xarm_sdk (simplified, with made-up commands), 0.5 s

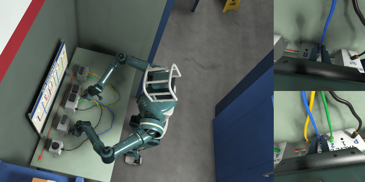R 575 -60 50, 51 0 -86, 1 100 0, 13. L 577 241 49, 50 -1 -87, 1 100 0, 13. Base. Camera 268 835 1910, -5 -49 -87, -97 -18 15
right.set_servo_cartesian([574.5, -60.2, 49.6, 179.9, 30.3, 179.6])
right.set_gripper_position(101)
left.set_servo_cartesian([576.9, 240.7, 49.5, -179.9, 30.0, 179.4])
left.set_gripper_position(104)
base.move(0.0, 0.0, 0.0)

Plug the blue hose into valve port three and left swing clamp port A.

right.set_servo_cartesian([592.5, -60.3, 49.9, 179.8, 30.4, 179.6])
right.set_gripper_position(3)
left.set_servo_cartesian([595.2, 241.9, 49.9, -180.2, 30.3, 179.3])
left.set_gripper_position(3)
base.move(-0.1, 0.0, 0.0)
